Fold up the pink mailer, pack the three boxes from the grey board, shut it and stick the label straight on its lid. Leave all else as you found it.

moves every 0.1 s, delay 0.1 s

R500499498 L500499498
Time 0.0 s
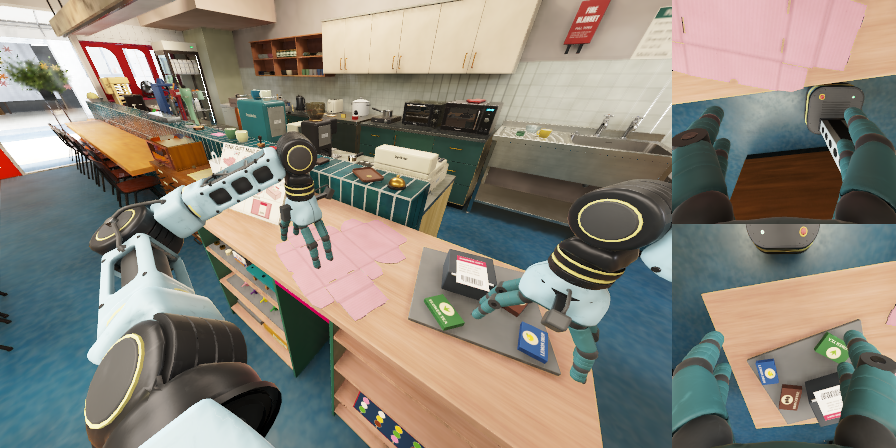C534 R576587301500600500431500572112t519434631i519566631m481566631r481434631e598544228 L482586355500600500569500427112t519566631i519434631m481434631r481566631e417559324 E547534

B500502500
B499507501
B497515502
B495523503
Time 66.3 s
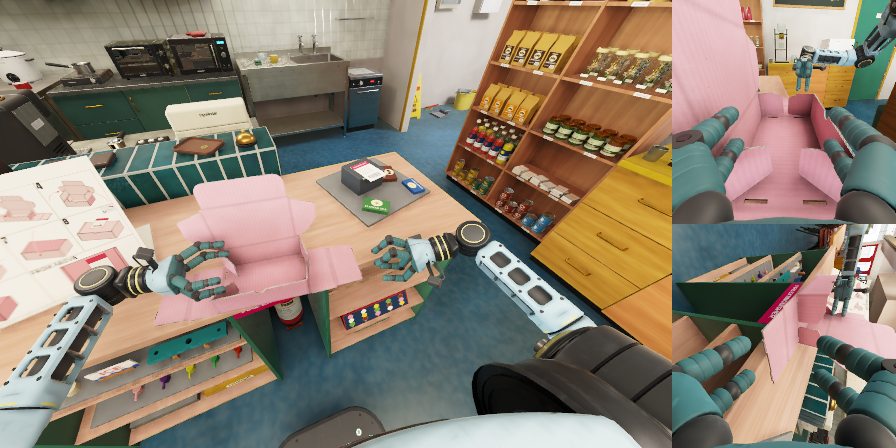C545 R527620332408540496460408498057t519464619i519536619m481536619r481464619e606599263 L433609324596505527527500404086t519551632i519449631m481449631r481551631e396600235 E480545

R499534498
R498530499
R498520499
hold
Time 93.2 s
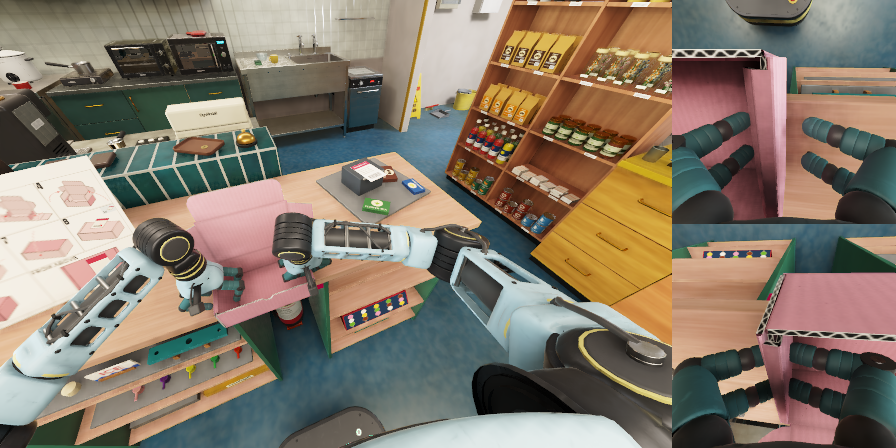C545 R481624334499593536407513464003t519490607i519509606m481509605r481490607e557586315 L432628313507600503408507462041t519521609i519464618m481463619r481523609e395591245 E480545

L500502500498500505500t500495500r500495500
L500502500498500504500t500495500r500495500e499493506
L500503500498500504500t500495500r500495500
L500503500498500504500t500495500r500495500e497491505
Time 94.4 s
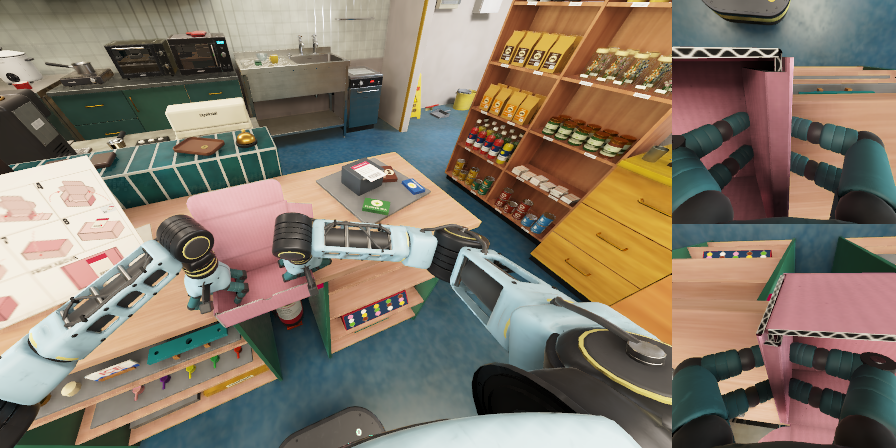C545 R481624334499593536407513465003t519490607i519509606m481509605r481490607e557586315 L431630313493600497408493462027t519507610i519464618m481463619r481507610e395586251 E480545

L497503499505500488500t500490491i500526490m500526490r500488487
L497501499507500482500t500491493m500523492r500489490
L497499499509500479500t500494497i500515495m500514495r500492494
L498498499509500479500t500492499i500512487m500511487r500488497
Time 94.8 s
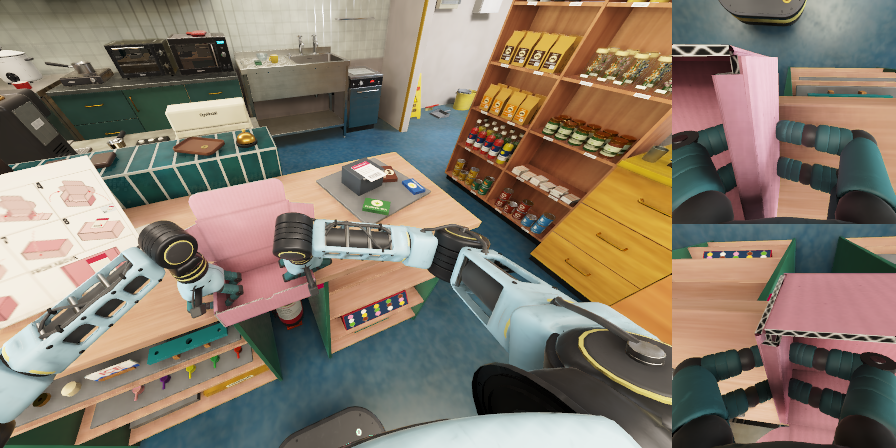C545 R481624334499593536407513465003t519490607i519509606m481509605r481490607e557586315 L430631313507600502408508462003t519499603i519480614m481480615r481500602e392586246 E480545

L498498499507500484500t500493500r500489498
Lm500513487
Li500515487
hold
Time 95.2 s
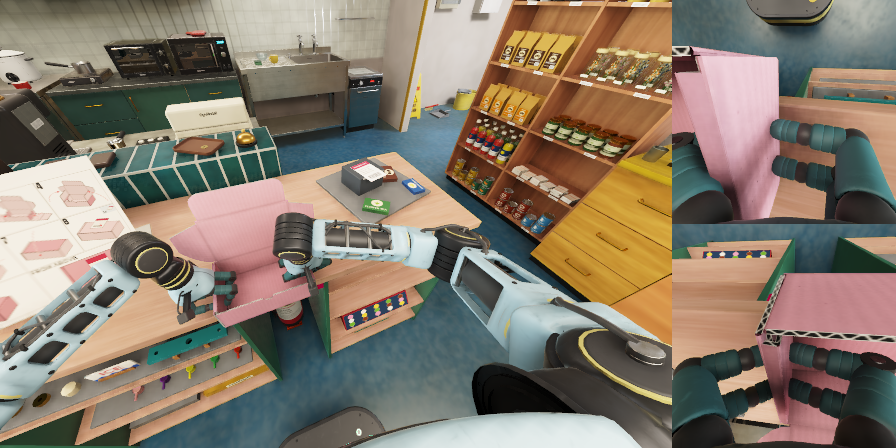C545 R481624334499593536407512464003t519490607i519509606m481509605r481490607e557586315 L430631312522597509410523463003t519497605i519477613m481477613r481497604e389587238 E480545

Lt500495497
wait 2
L500501500503500494500t500497499i500512490m500511491r500494498
L500505500504500490500t500498500i500510492m500508493r500496500
L500508500505500488500i500508492m500507493r500497500
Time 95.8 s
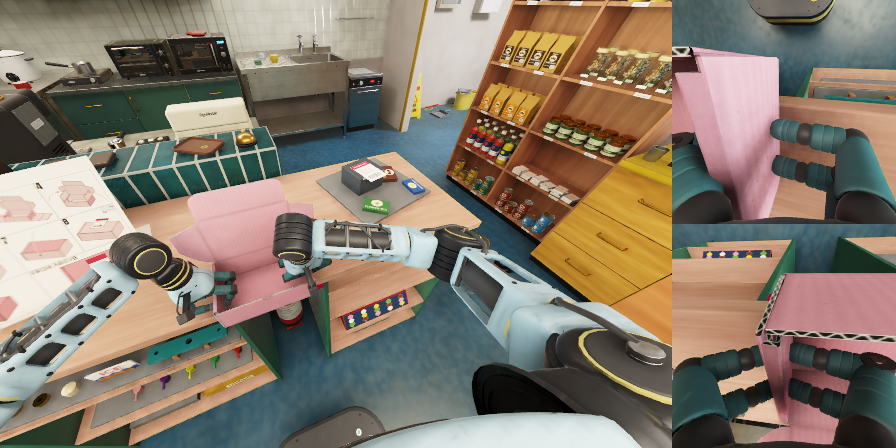C545 R481624334499593536407512464003t519490607i519509606m481509605r481490607e557586315 L430631312523597510411525463004t519497605i519477613m481477613r481497604e388587238 E480545

L500509500505501487500t500499500i500507494m500505495r500498501
L500512500505501487500i500506494m500505496
L499515500505500487500i500506495m500504497
Lt500499501i500506496m500506496r500498501
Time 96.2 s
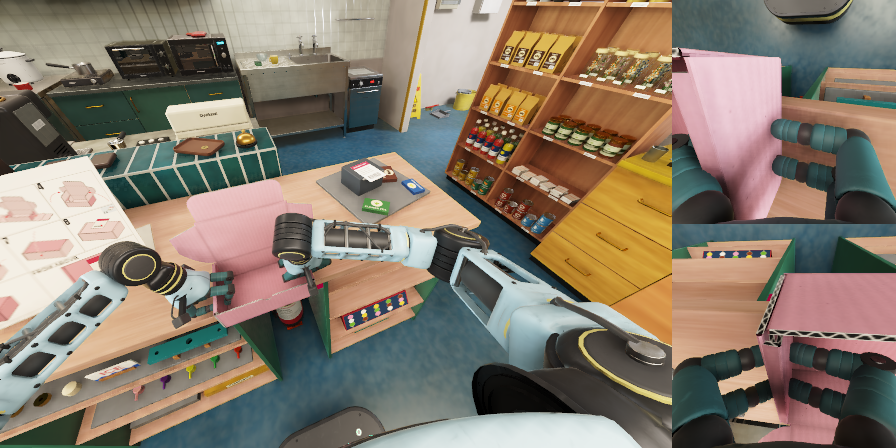C545 R481625335499593536407512465003t519490607i519509606m481509605r481490607e556586316 L430632313533593514414536465006t519497605i519475611m481475611r481497604e387588235 E480545

Lt500500502i500504498m500503498r500500502
hold
hold
hold
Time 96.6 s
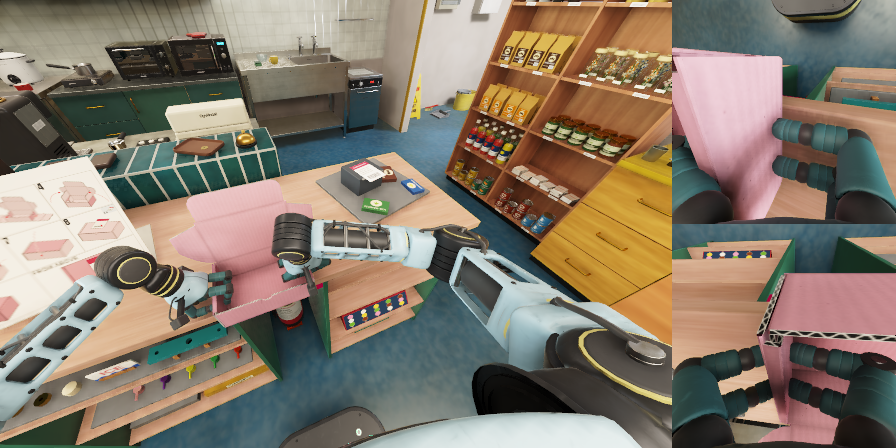C545 R480625335499593536407512465003t519490607i519509606m481509605r481490607e556586316 L430632314537592516415540465008t518498606i519474610m481474610r481498604e386589233 E480545

L498508498499500500500i500502499m500502499r500500501
L498502498497500505500t500500499i500500501m500500501r500499500
L499498498496500509500t499502500i500499502m500499502r500502500
L500495499495500511500t499504500i500498503m500498503r500504500
L503494500494500514500t499512501i500495504m500494505r500513502
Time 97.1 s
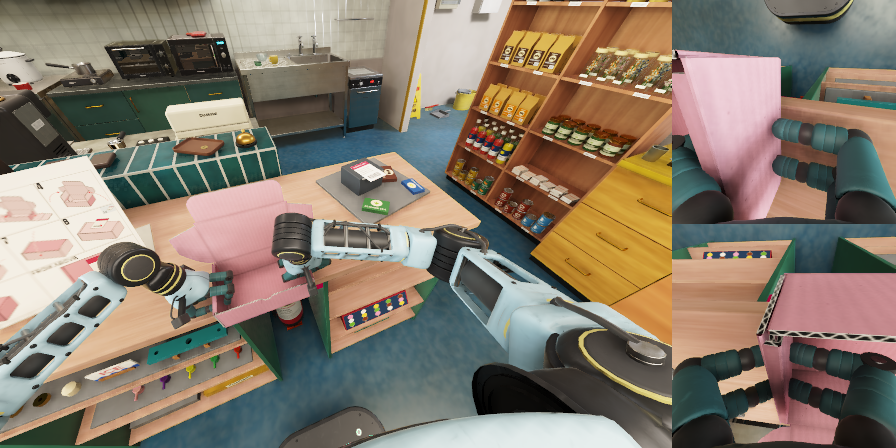C545 R481624334499593536407513465003t519490607i519509606m481509605r481490607e556586316 L430632313531594513413534464009t518499606i519473611m481473611r481498604e387588235 E480545

L505493501493500516500t500513502i500495504m500494505r500516503
L507493502493500517500t501512502i500499501m500498502r500513504
L506491503493500517500t501508502i500503498m500503497r500508503
R502506501500500501500 L505481502496500514500i500505495m500506494r500504502
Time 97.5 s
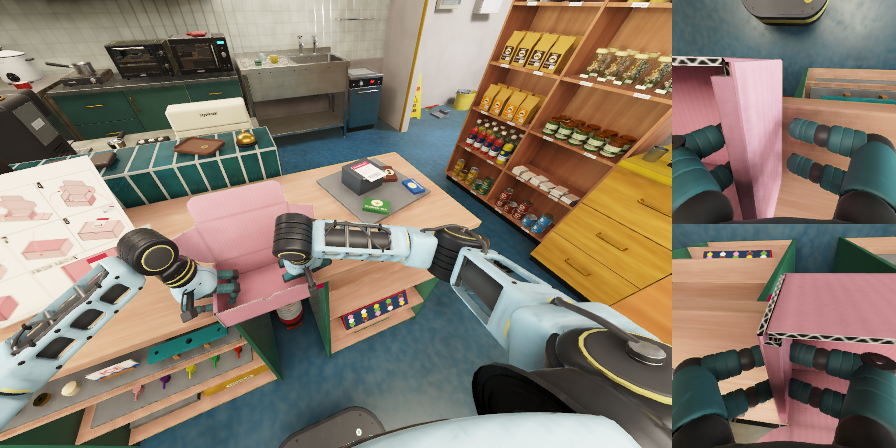C545 R481624334499593536407513464003t519490607i519509606m481509605r481490607e557586315 L431630313516599506409517462027t518512608i519469615m481468616r481512607e390587241 E480545

R502504500499500503500 L504469501499500510500i500507495m500507494
R502501499498499505500 L503458499502500506500i500508496m500508496r500502500e497481512
R503498500498499506500 L504454499504500504500t500509501i500499500m500499500r500510501e493474510
R507498506498499505500 L509463506505500503500t500512504i500496503m500496503r500512504e497478512
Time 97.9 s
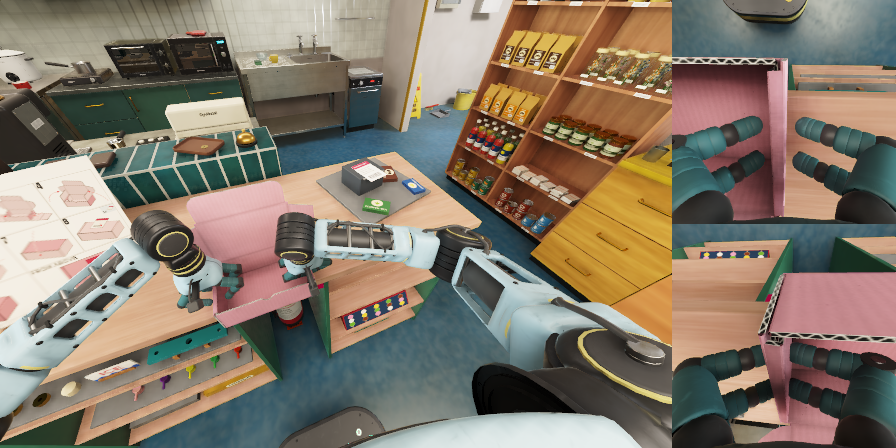C545 R481624334496594535407510464003t519490607i519509606m481509606r481490607e559586315 L432622313503600504408504462024t518517609i519476610m481476610r481516609e391584247 E480545

R510498512 L515476513507500503500t500510503i500495503r500510503
R513498518 L520486519508500502500
R513499520 L522492522508500502500
R513499521 L522494523509500502500
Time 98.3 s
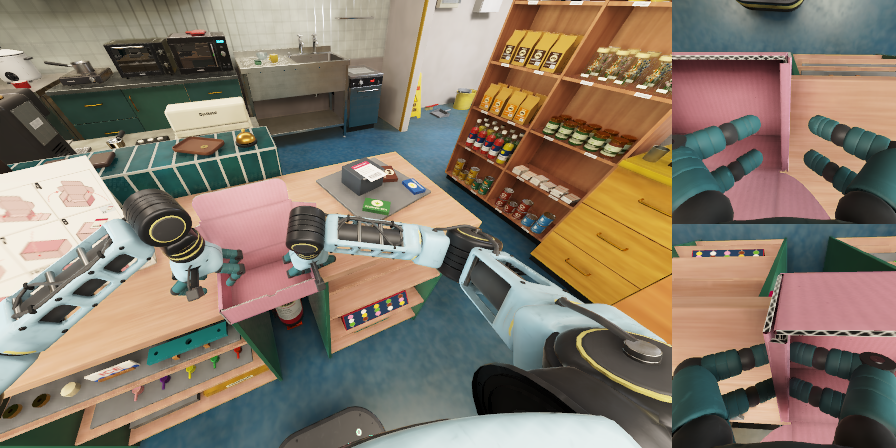C545 R484624336492594533407505463003t519490607i519509607m481509607r481490607e563586314 L436612316500599511408504462039t518528612i519473612m481472613r481527612e392578251 E480545

R513499521 L523494524509500502500
R513500522 L523495524509501502500
R513500522 L523495524509501502500
R513500521 L523494524509500503500
